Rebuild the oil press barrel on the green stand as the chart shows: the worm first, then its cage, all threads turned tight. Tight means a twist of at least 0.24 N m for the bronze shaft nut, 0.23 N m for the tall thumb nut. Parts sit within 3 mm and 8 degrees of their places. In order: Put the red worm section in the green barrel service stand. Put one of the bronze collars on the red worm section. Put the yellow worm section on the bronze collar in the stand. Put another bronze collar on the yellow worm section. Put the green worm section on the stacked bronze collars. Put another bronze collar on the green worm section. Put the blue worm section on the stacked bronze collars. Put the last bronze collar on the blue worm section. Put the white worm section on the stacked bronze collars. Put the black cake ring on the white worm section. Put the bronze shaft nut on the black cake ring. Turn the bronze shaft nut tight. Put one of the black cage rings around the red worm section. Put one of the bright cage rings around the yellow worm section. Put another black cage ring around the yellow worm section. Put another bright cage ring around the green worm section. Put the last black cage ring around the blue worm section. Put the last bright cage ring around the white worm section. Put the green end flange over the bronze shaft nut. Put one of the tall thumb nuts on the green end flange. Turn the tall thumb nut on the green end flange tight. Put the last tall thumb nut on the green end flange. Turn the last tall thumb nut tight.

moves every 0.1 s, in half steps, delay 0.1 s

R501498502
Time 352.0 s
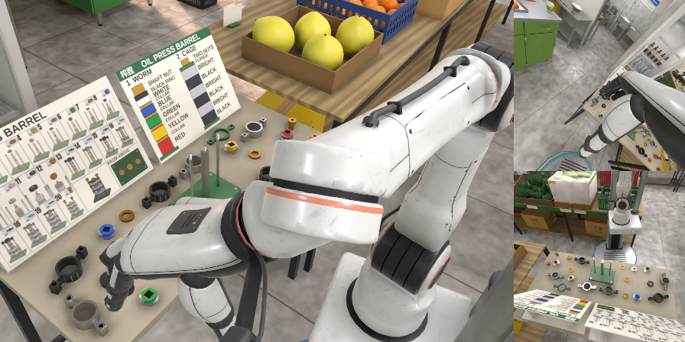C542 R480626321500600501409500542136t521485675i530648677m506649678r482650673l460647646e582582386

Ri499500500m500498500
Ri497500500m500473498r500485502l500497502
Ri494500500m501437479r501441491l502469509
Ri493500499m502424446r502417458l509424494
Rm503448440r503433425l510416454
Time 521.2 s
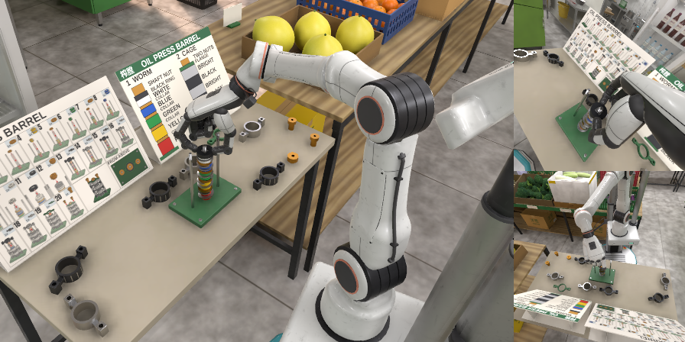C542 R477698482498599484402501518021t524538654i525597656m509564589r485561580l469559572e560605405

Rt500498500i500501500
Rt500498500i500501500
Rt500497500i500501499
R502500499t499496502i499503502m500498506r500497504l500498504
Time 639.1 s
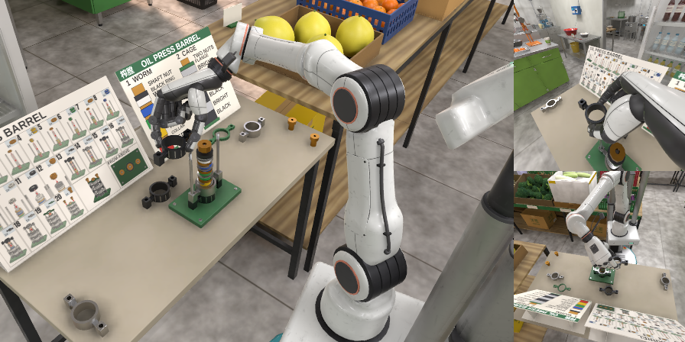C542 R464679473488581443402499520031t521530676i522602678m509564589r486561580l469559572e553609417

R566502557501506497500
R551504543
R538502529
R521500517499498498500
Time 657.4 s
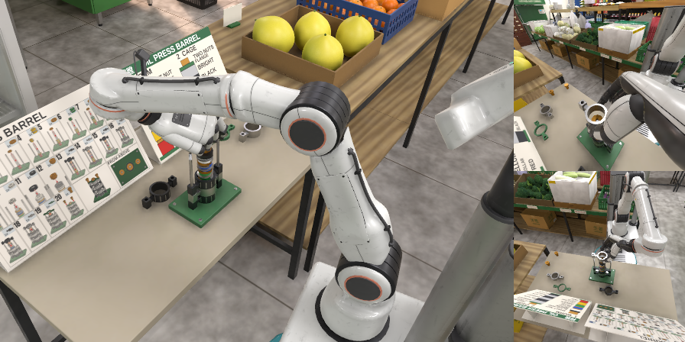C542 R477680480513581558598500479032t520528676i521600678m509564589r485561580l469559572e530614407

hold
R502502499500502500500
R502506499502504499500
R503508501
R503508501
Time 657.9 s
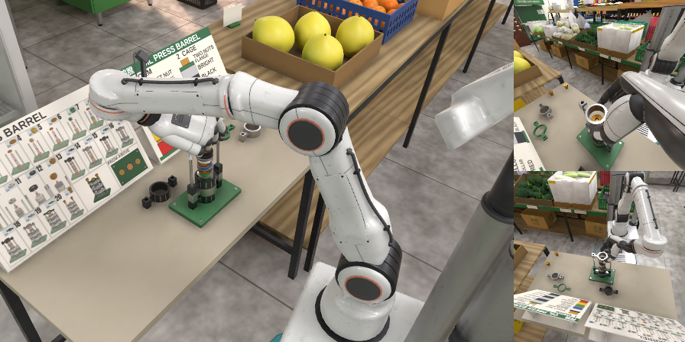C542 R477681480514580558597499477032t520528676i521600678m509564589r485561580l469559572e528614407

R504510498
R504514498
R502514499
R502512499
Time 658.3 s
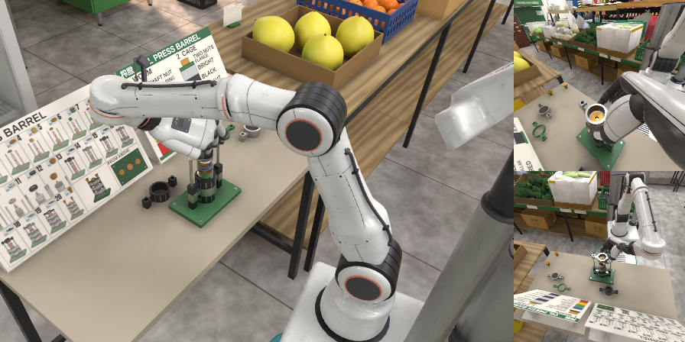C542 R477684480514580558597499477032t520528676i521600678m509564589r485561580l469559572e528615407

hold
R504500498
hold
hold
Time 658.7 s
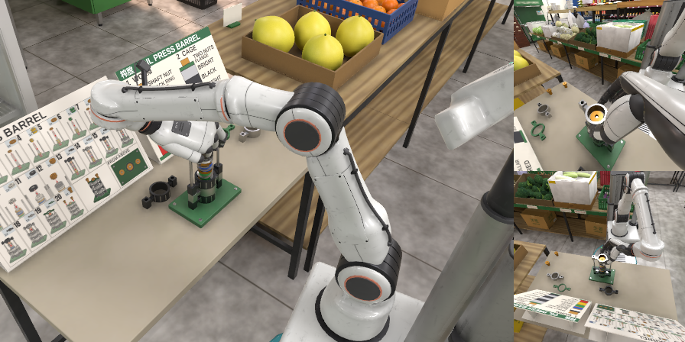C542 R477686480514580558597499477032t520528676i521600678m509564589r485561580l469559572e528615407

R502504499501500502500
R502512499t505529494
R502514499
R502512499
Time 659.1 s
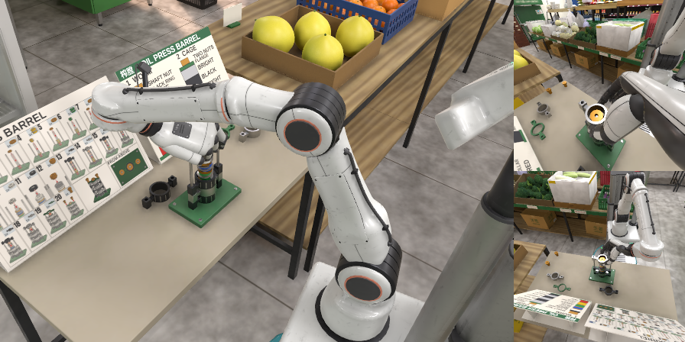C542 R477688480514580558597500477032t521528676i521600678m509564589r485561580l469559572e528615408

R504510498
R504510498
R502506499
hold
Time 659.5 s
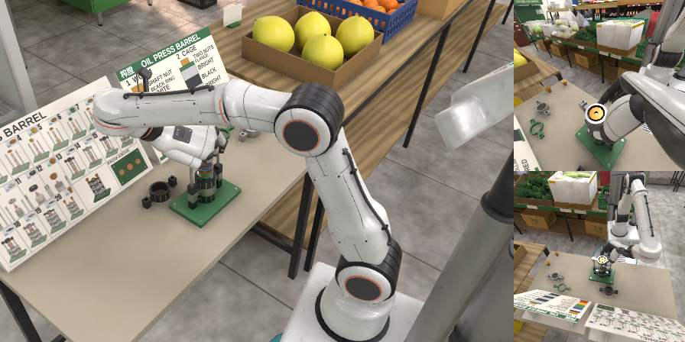C542 R477691480514580559597500477032t521528677i521600678m509564589r485561580l469559572e527615408

hold
hold
R502512499
R502528499
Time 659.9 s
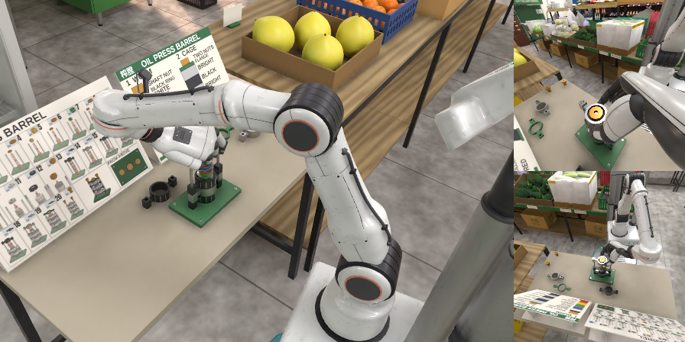C542 R477692480513580558597500477032t521528677i521600678m509564589r485561580l469559572e527615408

R502544499
R504548498
R504546498
R502542499
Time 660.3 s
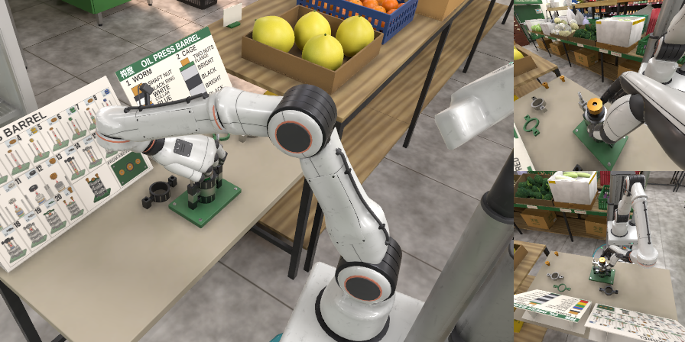C542 R477703480514580559597500477032t521528677i521600678m509564589r485561580l469559572e524617409

R502534499
R504524498t503528494
R504516498
R502512499
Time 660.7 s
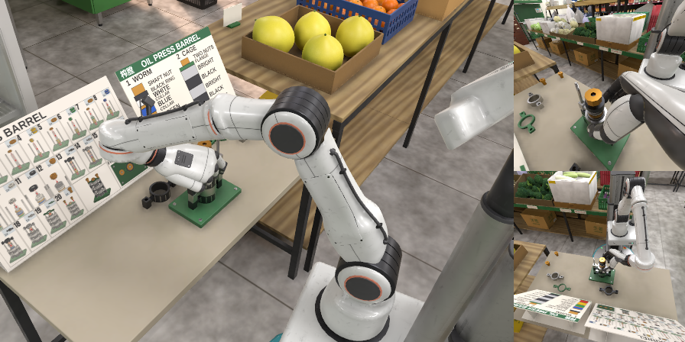C542 R477710480514580559597500477032t521528677i521600678m509564589r485561580l469559572e522618410

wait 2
R502500499t502521496i503479495
Rt501507499i501493499
Rt500499500i500501500
Rt500499500i500501500
R503500501t500499500i500502500
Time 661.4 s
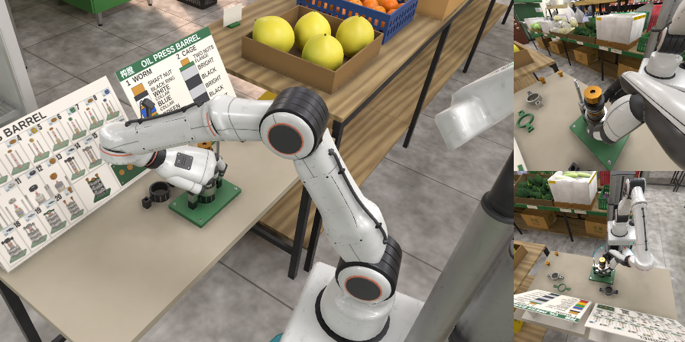C542 R477711480514580558597500477036t521526677i521603678m509564589r485561580l469559572e522619410

Rt500498500i500502500
Rt500495500i500507500m500499502r500499502l500499502
Rt500491500i500510500m500499508r500500505
Rt500491500i500507500m500497510r500499506l501497507
Rm500499510r501495506l501499504
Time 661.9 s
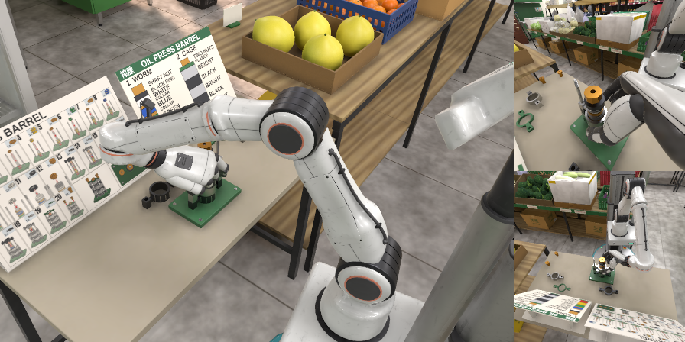C542 R477711480514580558597500477048t521518677i521612678m509562597r485561584l469557576e522619410

R502494499t500499500m499500507r501496506l501498507
R502476499t500502500m499501505r500499506l501499506
R502452499t500504500r500501505l501499505
R502428499r500500503
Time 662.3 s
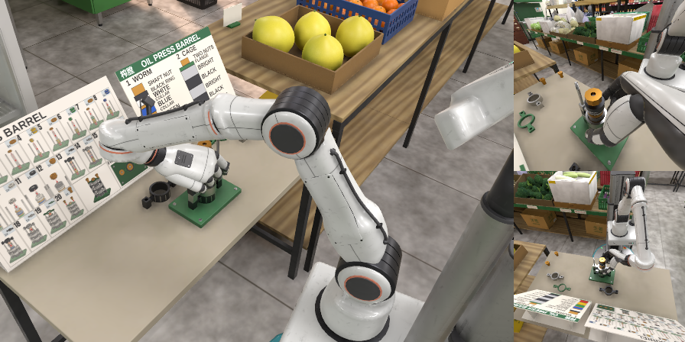C542 R477706480513580558597500477048t521518677i521612678m508562605r486557592l470555584e524617409

R502414499
R498404501502500499500t500501500m500500501
R488402503502500499500
R459422506500498500500
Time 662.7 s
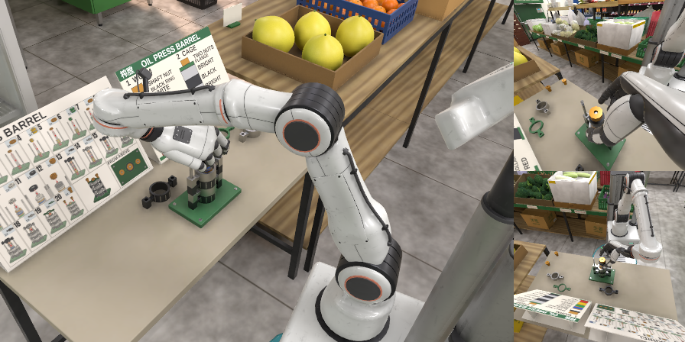C542 R476686480513580558598501478046t521520677i521613678m508562605r486557593l470555584e528615407

R425452509497496499500
R406490511497494499500
R404520512497492499500
R423554509497490499500
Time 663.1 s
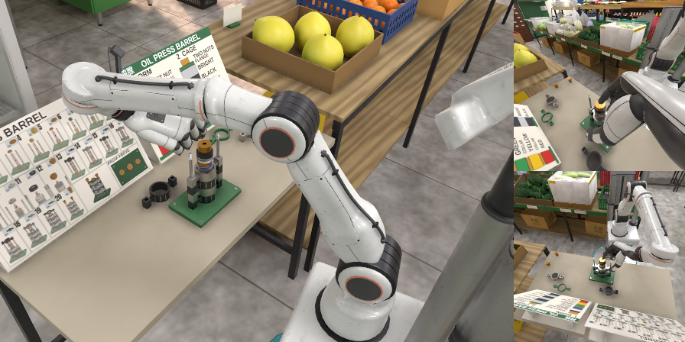C542 R458682482511582555598500481046t521520677i521613678m508562606r486557593l470555584e514625411

R442578507496490502500
R459594506495490503500
R469598504495490503500
R475600503495490503500
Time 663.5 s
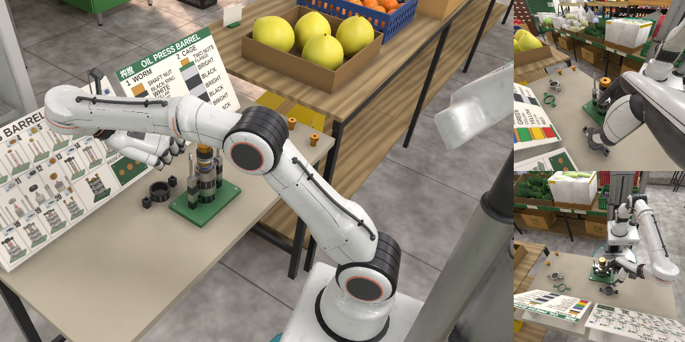C542 R448701483508585553599498487046t521520677i521613678m508562606r486557593l470555584e505634414

R478600501495490503500
R483592501495490503500
R489578501495492503500
R494560501
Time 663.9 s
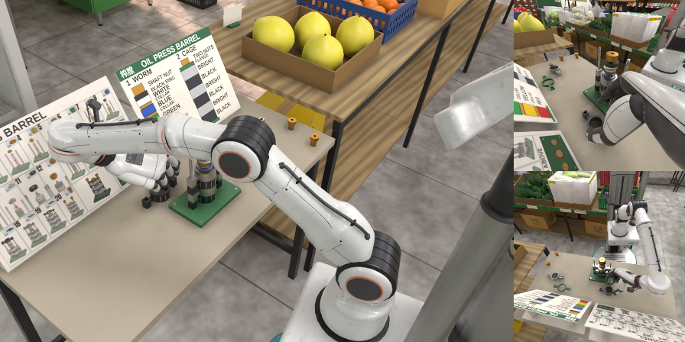C542 R443721484505586550600499492046t521520677i521613678m508562606r486557593l470555584e500639415

R500544500
R502524499499498503500
R502510499
hold
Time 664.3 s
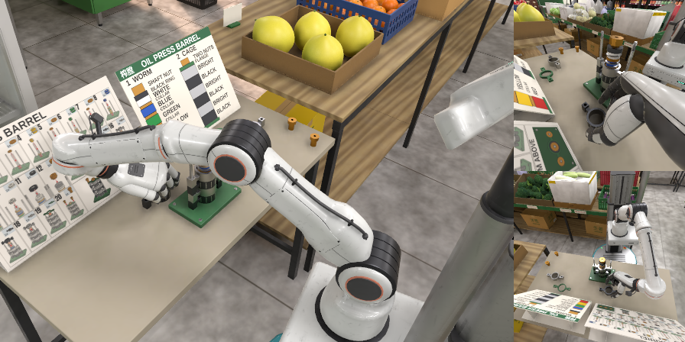C542 R443727484504586550600500493046t521520677i521613678m508562606r486557593l470555584e499641416

hold
R507512501
R513526499
R511532499498498501500
R506526499
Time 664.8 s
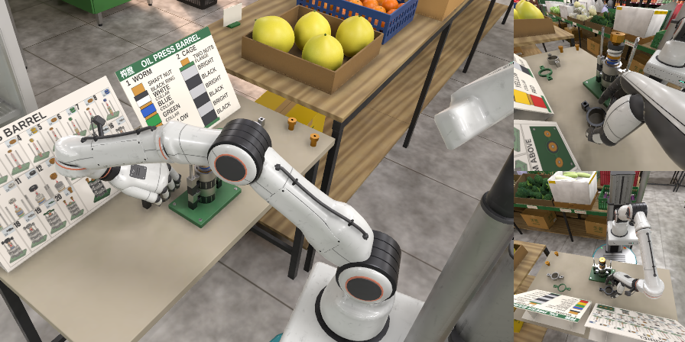C542 R444731484504587550600500493046t521520677i521613678m508562606r486557593l470555584e499641416

R504522500
R503516501
R502508499
R502502499
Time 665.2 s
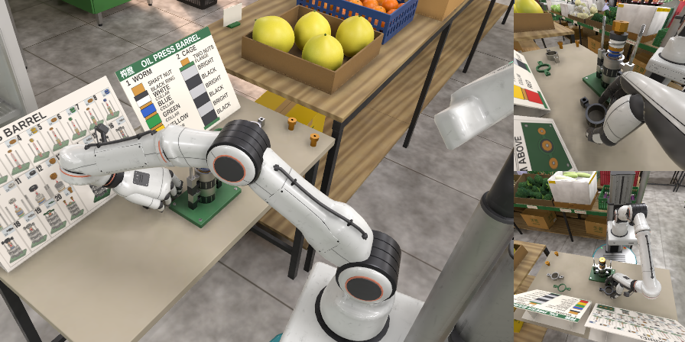C542 R444736484503587549600500494046t521520677i521613678m508562606r486557593l470555584e498642416

hold
hold
Rt500505500i500495500
hold
Rt500505500i500494500
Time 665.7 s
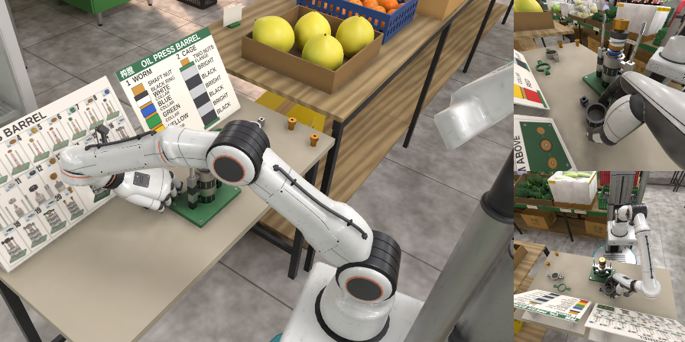C542 R444736484503587549600500494041t521523677i521609678m508562606r486557593l470555584e498642416

Rt500504500i500494500
Rt500504500i500494500
Rt500504500i500494500
Rt501500500i500498500
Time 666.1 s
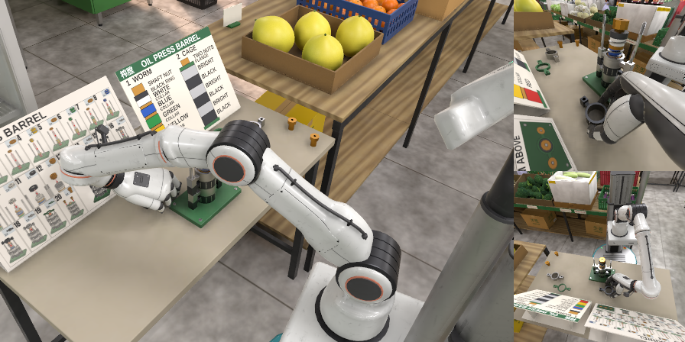C542 R444736484503587549600500494035t521527677i522604679m508562605r486557593l470555584e498642416

Rt501510499i501489498m500500498r500500499l500500499
Rt501520496i502479495m500499495r500500496l501501497
Rt502528493i503472492l501501496
Rm500500495r500500496l501501496
Rt502528494i503472493m501500495r500500496l501501496
Ri504472493m501500496r500500496
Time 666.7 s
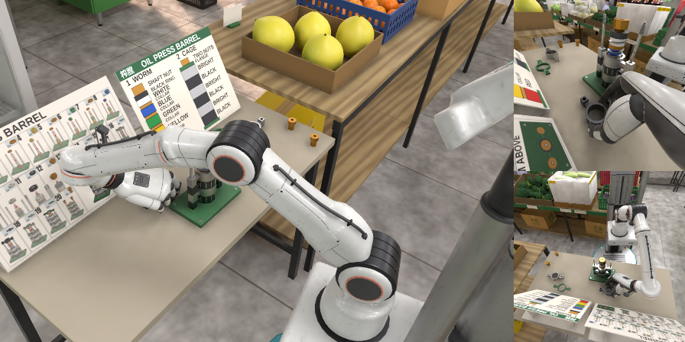C542 R444736484503587549600500494031t521529676i521601678m509561599r486557588l470556580e498642416

Rm500500496r499501496l500501497
Rm500500496r499501496l500501497
R502490499m500500496r500501496l500501497
R502474499m500501496r500501497l500501497
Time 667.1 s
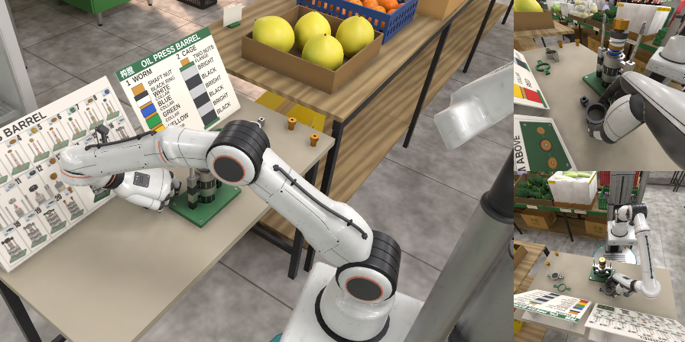C542 R444736484503587549600500494031t521529676i522601678m509561593r486558583l470558575e498642416

R502456499
R503444501m500502498r499502498l500501498
R503428501
R504412500500502500500
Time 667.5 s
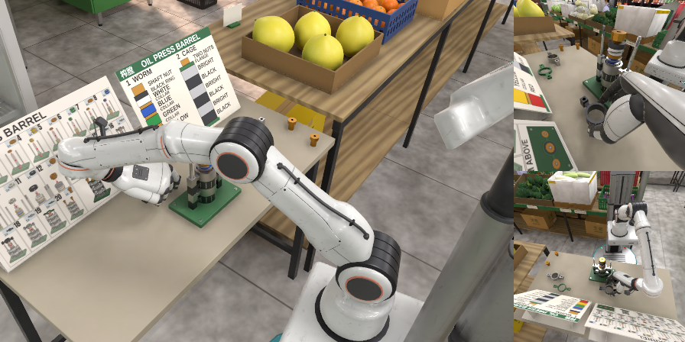C542 R444727484503587549600500494032t521529677i522601678m509563590r486559580l469559572e501638415

R512404497500504500500r500502499
R519402498
R526404499502504499500
R532406498
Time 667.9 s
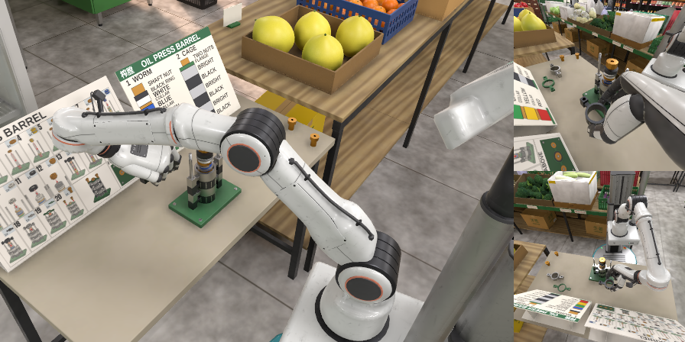C542 R447706483503587549600501493032t521529677i522601678m509564589r486561579l469559572e507631413

R539406498502504499500
R547408496
R557422495
R573438495501504497500
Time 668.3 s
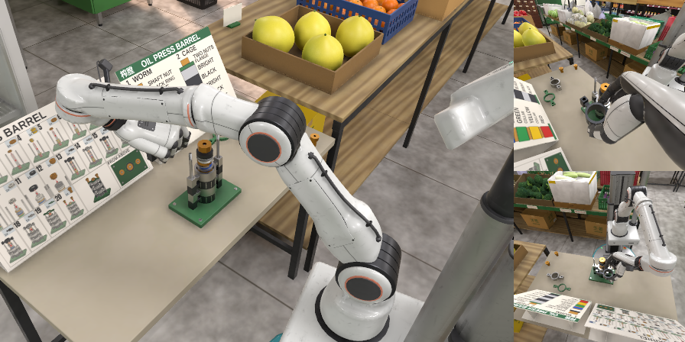C542 R455687482503587549600501492032t521529677i522601678m509564589r486561579l469559572e517622411

R581458493
R578478492501504497500
R565494494
R551502496
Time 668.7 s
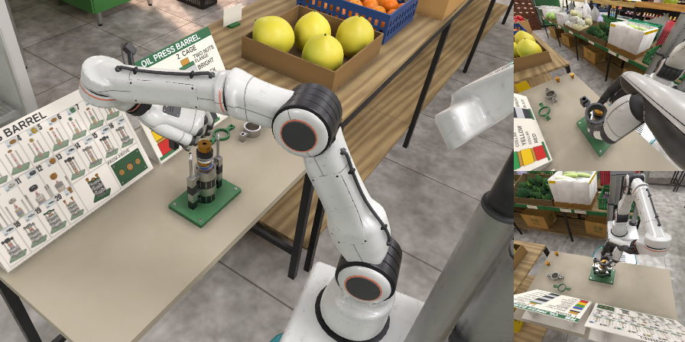C542 R471679480504587549600501490032t521529677i522601678m509564589r486561579l469559572e531613407

R534502497
R519500498
hold
R504498500t504529493
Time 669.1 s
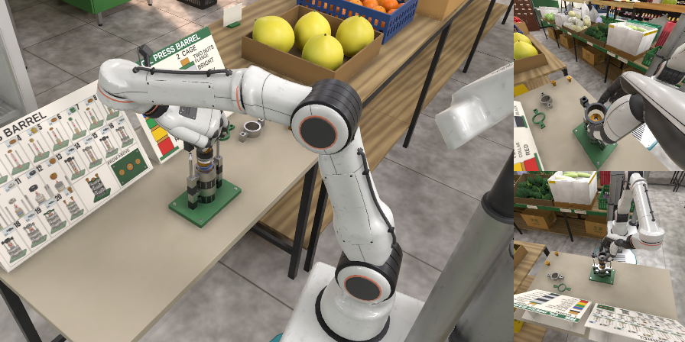C542 R477680480505587549599500490032t521529677i522601678m509564589r486561579l469559572e534612406

hold
hold
hold
R504502498
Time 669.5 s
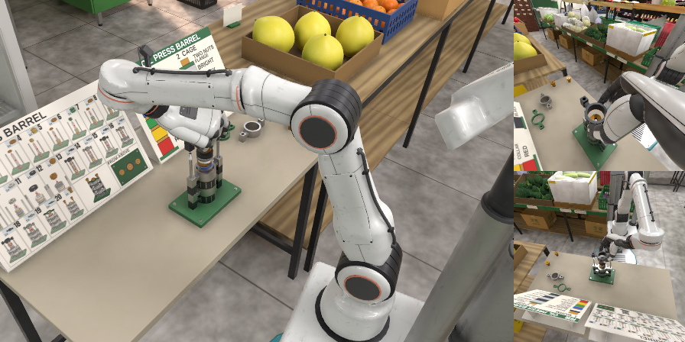C542 R477680480505587549599500489032t522529677i522601678m509564589r486561579l469559572e534612406

R504508498501500502500
R502510499
R502508499
R504510498
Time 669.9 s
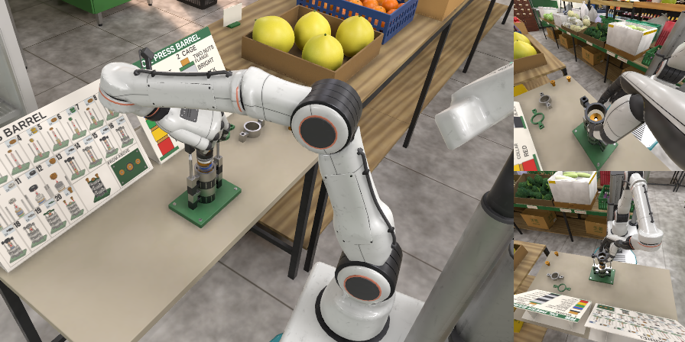C542 R477682480505587550599501489032t522529677i522601678m509564589r486561579l469559572e534612406

R504512498
R502514499
R502514499
hold
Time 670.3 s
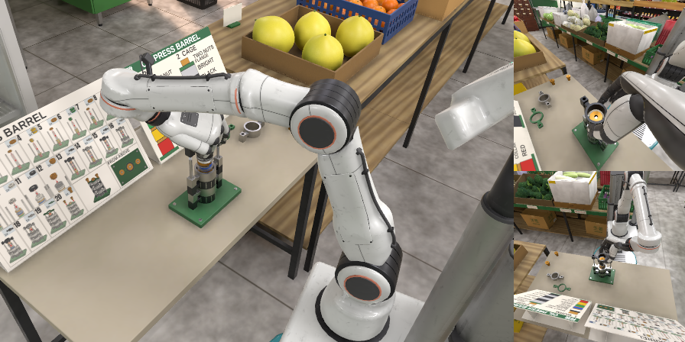C542 R477685480505587550599501489032t522529677i522601678m509564589r486561579l469559572e533612406

hold
hold
hold
R502504499499498503500
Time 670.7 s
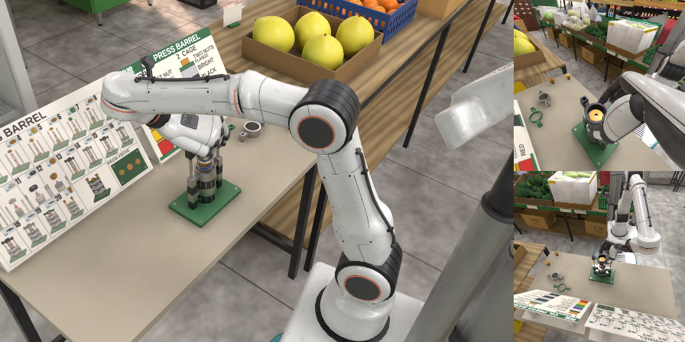C542 R477686480505587549599501489032t522529677i522601678m509564589r486561579l469559572e533612406

R504512498499496503500
R504514498
R502512499
R502512499
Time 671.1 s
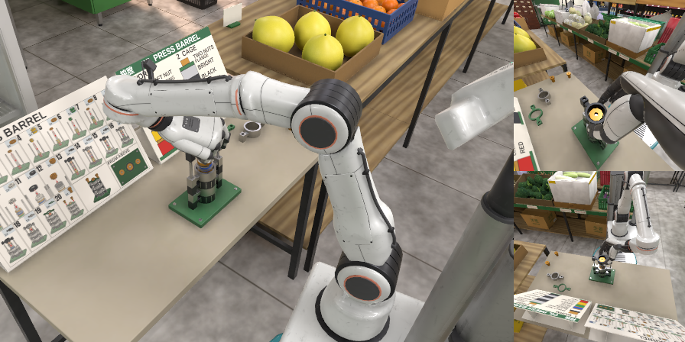C542 R477689480503587549600502491032t522529677i522601678m509564589r486561579l469559572e534612406

R504510498
R502504499
hold
hold
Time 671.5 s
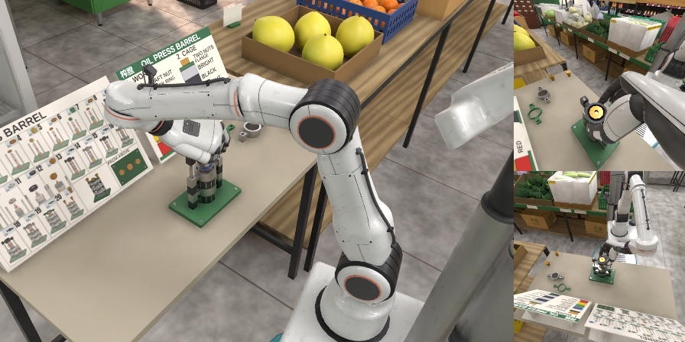C542 R477692480503587549600502491032t522529677i522601678m509564589r486561579l469559572e533612406

R504496498
R504500498
R502512499
R502524499
R502534499
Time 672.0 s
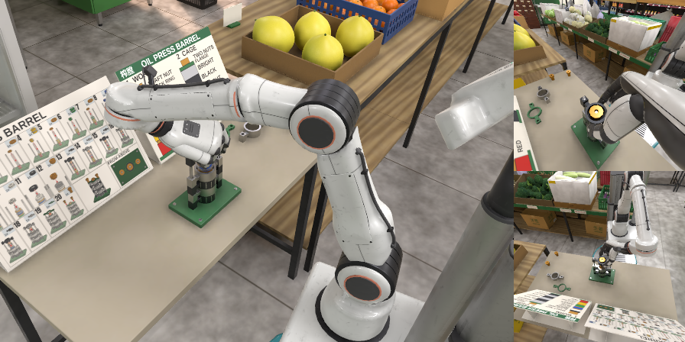C542 R477694480503587549600502491032t522529677i522601678m509564589r486561579l469559572e532612407

R502536499
R502530499
R504522498t502529493
R504516498
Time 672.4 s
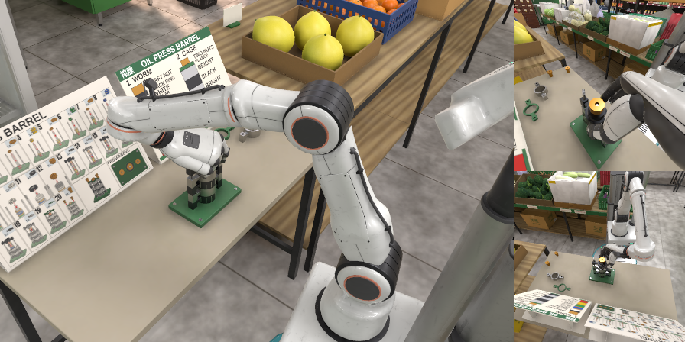C542 R477702480503587549600501491032t522529677i522601678m509564589r486561579l469559572e530613407

R502512499
hold
hold
R504500498t502522496i502479496
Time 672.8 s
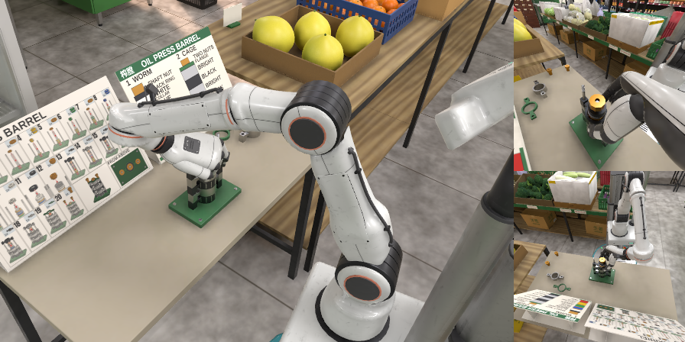C542 R477704480503587549600501491032t521529676i522601678m509564589r486561579l469559572e530614408

Rt501507499i501493499
Rt500499500i500501500
Rt500499500i500501500
Rt500499500i500502500
Rt500499500i500502500
Rt500496500i500506500m500499502r500499502l500499502
Rt500492500i500508500m500499508
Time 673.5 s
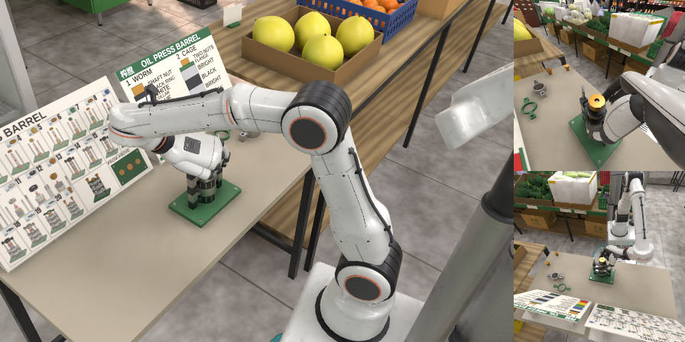C542 R477704480503587549600502491038t521525677i522605678m509564589r486561579l469559572e530614407

Rt500495500m500499508r500497508l501497507
Ri499503500m500500509r500498506l501498504
Rm500500508r500496506l501498507
Rr500498505l501499506
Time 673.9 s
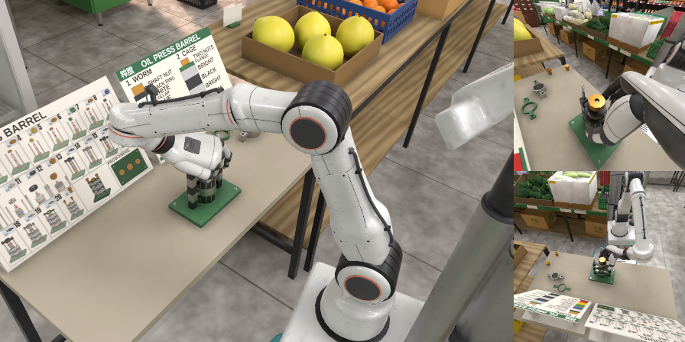C542 R477704480503587549600502491046t521520677i522612678m509562599r486558586l469556578e530614407

R503494501m499500504
R503474501t500501500r500500503
R502450499m500500501r500501502l500500501
R502424499r500501502l500500501
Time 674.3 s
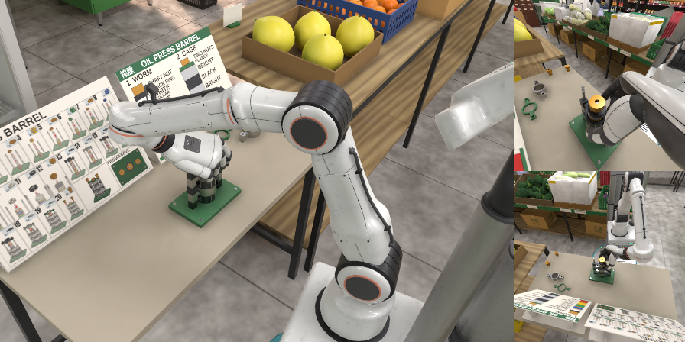C542 R477701480503587549600502491046t521520677i521612678m508562605r486556592l470555584e532613407

R503412505
R513426533
R525452563
R534490588
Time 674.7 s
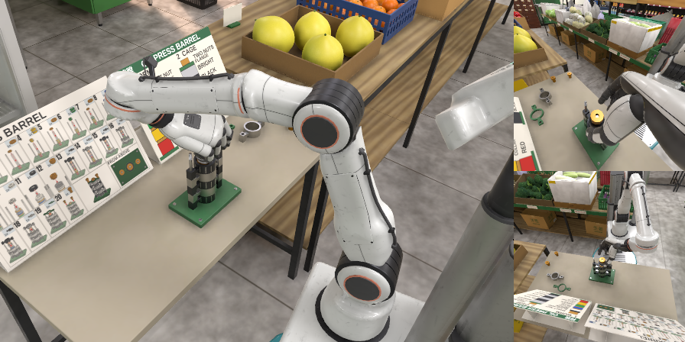C542 R479685484502587549600502491046t521520677i521612678m509562605r486557593l470555584e535611407

R538518597
R541530602
R540528600502500499500
R540528600
